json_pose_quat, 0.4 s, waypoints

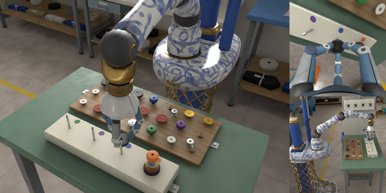R 670 89 990, 0 -1 -100, 16 99 -1, 28, tips 0 -22 147, 19 12 146, -19 12 146. Base. Camera 1065 374 1498, -69 -38 -62, -50 87 2
{"arm": {"position": [0.670, 0.089, 0.990], "rotation": [0.002, 0.082, 0.997, -0.003], "gripper": 0.028, "thumb": [0.000, -0.022, 0.147], "index": [0.019, 0.012, 0.146], "middle": [-0.019, 0.012, 0.146]}, "base": [0.000, 0.000, 0.000]}

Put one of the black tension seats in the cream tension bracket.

{"arm": {"position": [0.670, 0.090, 0.955], "rotation": [0.002, 0.081, 0.997, -0.003], "gripper": 0.014, "thumb": [0.000, -0.010, 0.142], "index": [0.006, 0.004, 0.139], "middle": [-0.007, 0.004, 0.140]}}
